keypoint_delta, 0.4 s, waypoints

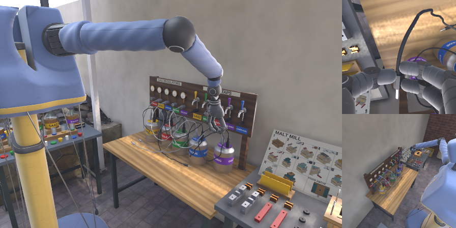R 284 488 1174, 16 98 9, -48 0 88, 5, tips 0 -16 159, 15 9 161, -15 14 161. Base. Camera 845, 1 31 95, 100 -2 0

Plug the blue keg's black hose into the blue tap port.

R591489549498501515494501500t500523484i500480487m500480488 B500500500
